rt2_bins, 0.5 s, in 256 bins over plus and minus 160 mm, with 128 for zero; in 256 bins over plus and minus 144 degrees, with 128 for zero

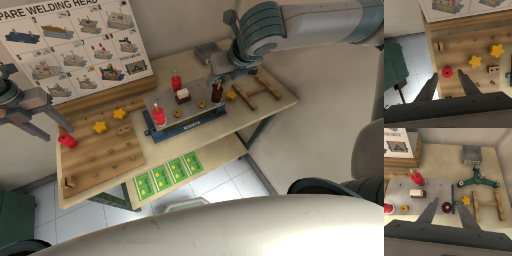R 526 -189 162, 47 6 -88, 11 -99 0, 59. L 475 375 83, 0 0 -100, 26 -97 0, 63. Base. Camera 122 -13 547, 52 -11 -85, -20 -98 0

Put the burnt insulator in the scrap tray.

0 127 129 91 128 128 128 137 128 128 128 128 128 128 129 128 128 128
